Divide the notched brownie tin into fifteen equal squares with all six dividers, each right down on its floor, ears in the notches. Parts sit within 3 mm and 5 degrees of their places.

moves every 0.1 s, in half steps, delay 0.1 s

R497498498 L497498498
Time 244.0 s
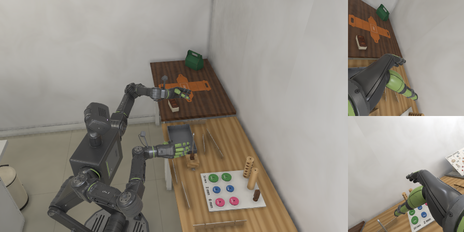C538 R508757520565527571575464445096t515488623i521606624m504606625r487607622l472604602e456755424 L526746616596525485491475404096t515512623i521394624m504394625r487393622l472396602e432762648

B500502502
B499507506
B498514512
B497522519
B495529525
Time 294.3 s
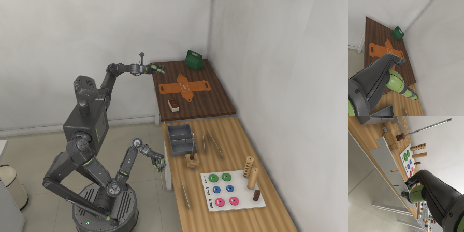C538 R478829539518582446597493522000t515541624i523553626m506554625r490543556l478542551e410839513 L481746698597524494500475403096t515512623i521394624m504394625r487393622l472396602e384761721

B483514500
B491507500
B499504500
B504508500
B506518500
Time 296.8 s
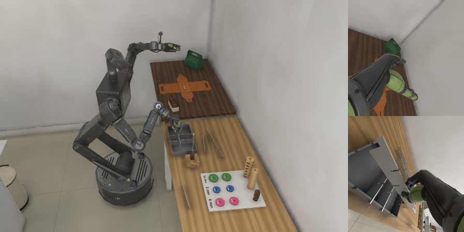C538 R508829625518583446597493521000t515541624i523553626m506554625r490543556l478542551e441839598 L512746783597525494500475403096t515512623i521394624m504394625r487393622l472396602e416761806

hold
hold
hold
hold
hold
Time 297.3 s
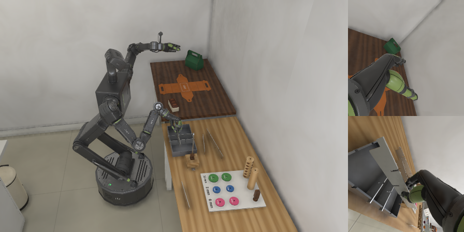C538 R508829625518582446597493522000t515541624i523553626m506554625r490543556l478542551e442839598 L513747784597525494500475403096t515512623i521394624m504394625r487393622l472396602e416762806

hold
hold
Rt502519492m499491495r500498501
hold
Rr500498501
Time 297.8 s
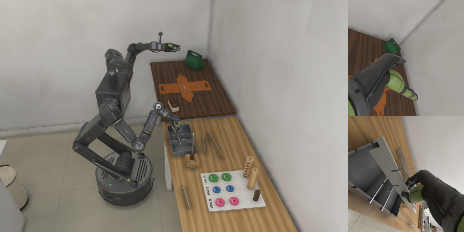C538 R508829625518583446597493521000t515541624i523553626m505553625r490541557l478542551e442839598 L513746783597525494500475403096t515512623i521394624m504394625r487393622l472396602e416762806

Rm500492496r500498501
Rr500498501
Rr500498501
hold
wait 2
R500508500
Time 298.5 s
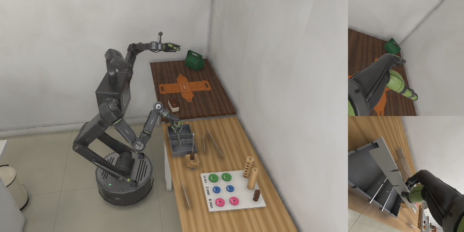C538 R508829625518583446597493521000t515541624i523553626m506553625r490539558l478542551e442839598 L512746783597525494500475403096t515512623i521394624m504394625r487393622l472396602e416762806

R501518503
R502526504
R504528505
R503524502501498498500
R502518501
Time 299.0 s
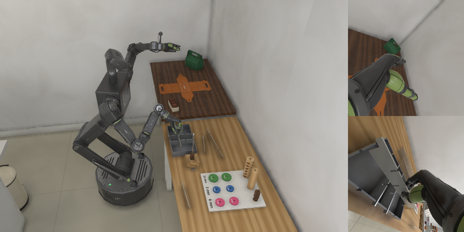C538 R509835626518583446597493522000t515541624i523553626m506553625r490539558l478542551e438841598 L512746783597525494500475403096t515512623i521394624m504394625r487393622l472396602e416762806

R500514500498500499500
R498512499496500499500
R498514499496500499500
R498516499
R498516499498500499500
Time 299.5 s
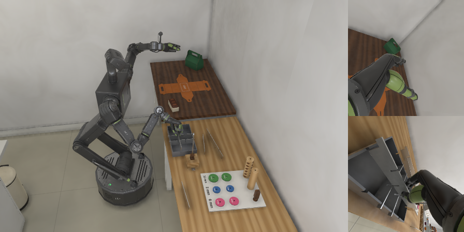C538 R510840626519581445597493522000t515541624i523553626m506553625r490539558l478542551e436843598 L512746783597525494500475403096t515512623i521394624m504394625r487393622l472396602e416762806

R498512499
R497508501
R497508501
R497510501502500501500
R498514499504500501500
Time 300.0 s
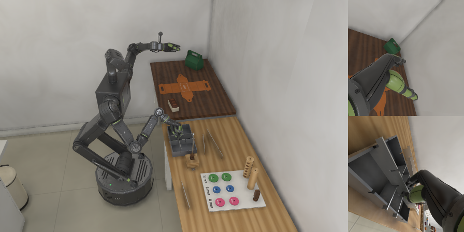C538 R509843626519581444597493522000t515541624i523553626m506553625r490539558l478542551e434844597 L512746783597525494500475403096t515512623i521394624m504394625r487393622l472396602e416762806

R499516497
R499518497504500501500
R499516497
R498512499
R498510499
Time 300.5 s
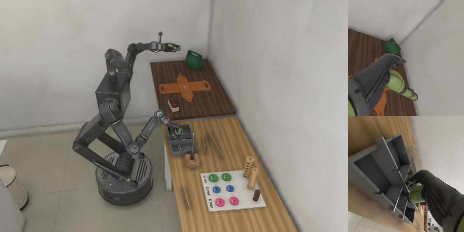C538 R510848626518583447597493522000t514541624i523553626m506553625r490539558l478542551e431845597 L512746783597525494500475403096t515512623i521394624m504394625r487393622l472396602e416762806

R498508499
R498504499
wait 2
Rt501510497i499494498m500496498
Rt501500500i500499500m500499500
Rt500498500i500502500m500502500
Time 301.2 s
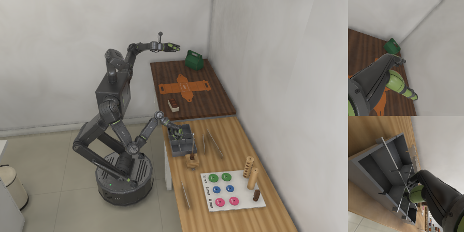C538 R510850626518583447597492522000t514540624i523554626m506554625r490539558l478542551e431846597 L512746783597525494500475403096t515512623i521394624m504394625r487393622l472396602e416762806

Rt500496500i500504500m500504500
Rt500494500i500508500m500507500r500500502l500499501
Ri501508499m500505500l501497503
Ri501507499r500501505l500498505
Rt501499500i502505500
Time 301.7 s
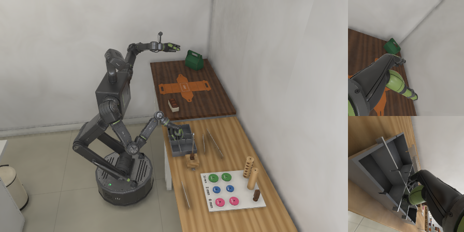C538 R509850626518583447597493522013t514533625i523561625m506560625r490539561l479539554e430846597 L512746783597525494500475403096t515512623i521394624m504394625r487393622l472396602e416762806

R500490500r500500502l500500502
R500472500r500500502l501500502
R507452500i501500500
R519438496i500498500l500500502
R544444491500498500500i499497500r500501501l500500502
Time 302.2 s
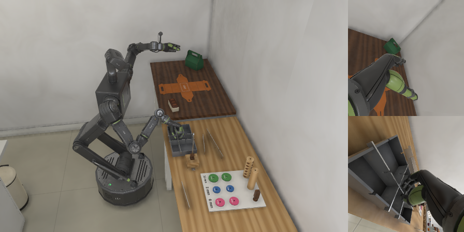C538 R511841626518583447597493522014t515533624i525563625m506561625r490539565l479539557e436843598 L512746784597525494500475403096t515512623i521394624m504394625r487393622l472396602e416762806

R578462485
R599476482498496499500r500501501l500500502
R606486482i500499500l500500501
R608492483499496497500e554446498
R608496483e553438492
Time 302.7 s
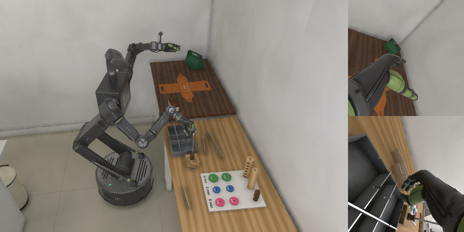C538 R537835623520582446597493525013t515533624i524561625m506561625r490540566l479539560e451831601 L513747783597525494500475403096t515512623i521394624m504394625r487393622l472396602e416762806

R607498478501496498500
R606498482501494498500
R603498483
R598498484499496497500
R582500485
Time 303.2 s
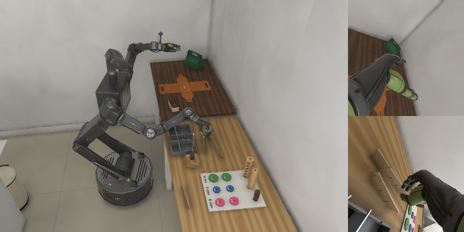C538 R566835619521582447596493528013t515533625i524561625m506561625r490540566l479539560e464814608 L513747783597525494500475403096t515512623i521394624m504394625r487393622l472396602e416762806

R563498489
R539498492499498497500
R515498496
hold
hold
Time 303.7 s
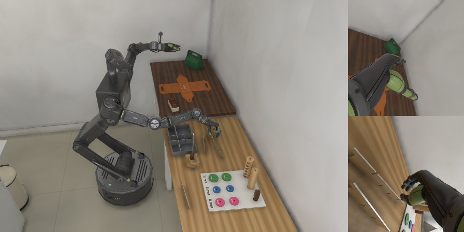C538 R575835618522582447596493529013t515533625i524561625m506561625r490540566l479539560e469805614 L513746783597525494500475403096t515512623i521394624m504394625r487393622l472396602e416762806

hold
R498518499501500498500t500496500i500504500m500504500
R498540499
R498558499501500498500t500497500
R500560500
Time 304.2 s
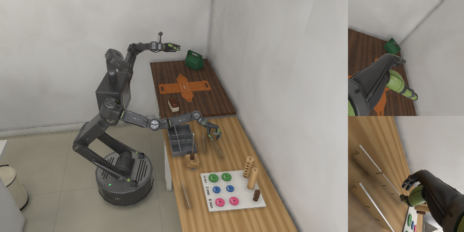C538 R576842617523582447595491529020t515529625i524564625m506564625r490540566l479539560e468807615 L513746783597525494500475403096t515512623i521394624m504394625r487393622l472396602e416762806

R498548499501500498500
R497526501
R497510501
hold
hold
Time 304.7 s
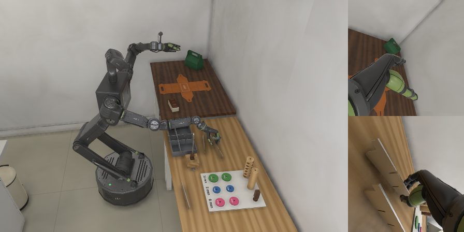C538 R576850618524582448595491528020t515529624i524565625m506565625r490540566l479539560e468809617 L513746783597525494500475403096t515512623i521394624m504394625r487393622l472396602e416762806

hold
Rt500506500i500496500m500496500
hold
Rt500506500i500495500m500496500
R497498498t500505500i500495500m500495500
Rt500505500i500495500
Rt500505500i500495500m500495500
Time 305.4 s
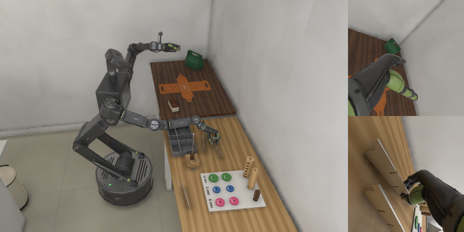C538 R576850618524582448595491528006t515537625i524558625m506558625r490540566l479539560e468809617 L513746783597525494500475403096t515512623i521394624m504394625r487393622l472396602e416762806

Rt500505500i500495500m500495500
Rt500501500i500495500m500498500
Rt500507498i499498499m500498499
Rt501515494i498496497m500495497r500500497l500500498
Rt502523490i498492496m499492495l501500497
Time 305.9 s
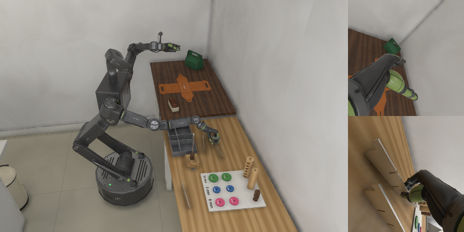C538 R576850618524582448595491528000t515540625i524554626m506555625r490540566l479539560e468809617 L513746783597525494500475403096t515512623i521394624m504394625r487393622l472396602e416762806

Ri498490496m499491495r500500497
R498494499m499490495r500500497l501501497
R498474499
R498450499r500500497l500500498
R494426498r500500497l500500498
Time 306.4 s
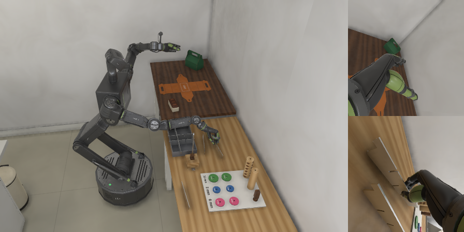C538 R576847618524582448595491529000t515542624i524554625m506555625r491540561l479540555e468808616 L513747783597525494500475403096t515512623i521394624m504394625r487393622l472396602e416762806

R487412501
R462422506500502500500r500501497l500501498
R433444513499504502500
R412466516499506502500e472548459
R404478518r499501499l500501499
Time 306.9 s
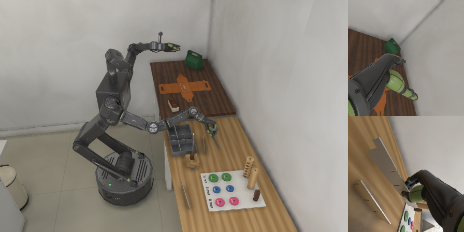C538 R566829620523582447596491527000t515542624i524554625m506555625r491541557l479541552e464814607 L513746783597525494500475403096t515512623i521394624m504394625r487393622l472396602e416762806

R400490520501504503500
R399496521501506503500
R399498521499506502500r500502499
R397500520499506502500
R406508519
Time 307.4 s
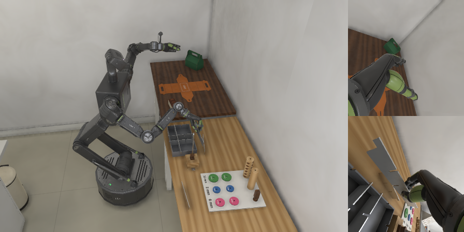C538 R542827625521582446597491524000t515542624i524554625m506555625r490542556l478542551e456825601 L513746783597525494500475403096t515512623i521394624m504394625r487393622l472396602e416762806

R414520517499504504500
R440532510499504504500
R469538506
R489528502
hold
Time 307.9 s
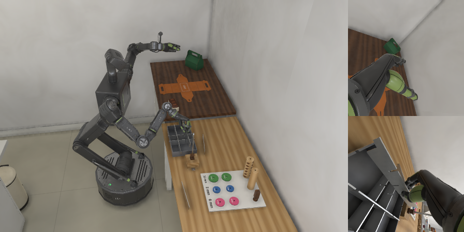C538 R523834628518582445598493521000t515542624i524554625m506555625r490543556l478542551e447834600 L512746783597525494500475403096t515512623i521394624m504394625r487393622l472396602e416762806

R498500499
hold
Ri497489495r500498501
hold
Rr500498501
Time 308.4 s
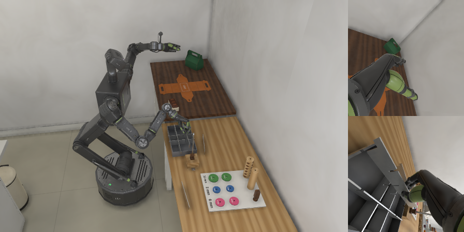C538 R523835628517582445598493521000t515542624i523554625m506555625r490542556l478542551e447834600 L513746783597525494500475403096t515512623i521394624m504394625r487393622l472396602e416762806

Rr500498501
Rr500498501
Rr500498501
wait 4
R497506498502502497500
R497516498505504496500
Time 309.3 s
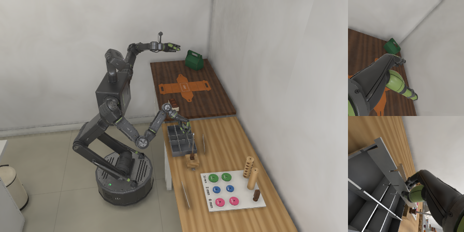C538 R523835628518582445598492520000t515542624i523554625m506555625r490539558l478542551e447835600 L513746783597525494500475403096t515512623i521394624m504394625r487393622l472396602e416762806

R497516498
R499512497504502498500
R498514499506500499500
R497518498
R497516498
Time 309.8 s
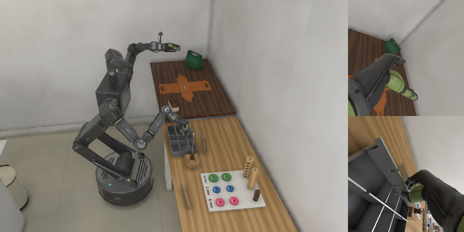C538 R523840628518584448598491519000t515542624i523554625m506555625r490539558l478542551e444837599 L513746783597525494500475403096t515512623i521394624m504394625r487393622l472396602e416762806

R499512497502500501500
R499508497
R498506496500500500500
R497510498498500499500
R497514501497500498500
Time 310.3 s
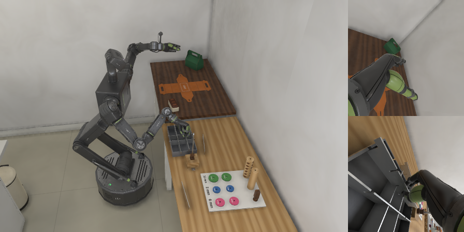C538 R523843628518584449598491519000t515542624i523554625m506555625r490539558l478542551e443838599 L513746783597525494500475403096t515512623i521394624m504394625r487393622l472396602e416762806

R497516501496500499500
R497516501496500499500e496500495
R500516500
R498512499
R497510498
